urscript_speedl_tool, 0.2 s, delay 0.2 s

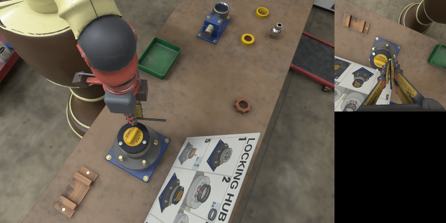R -83 535 220, 0 100 -1, 7 1 100, 4. Camera 726, 1 91 40, 100 -1 0

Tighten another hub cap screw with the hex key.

speedl(in_tool([-0.001, 0.013, 0.003, -0.03, 0.01, -2.07]), a=5)
rq_move(255)
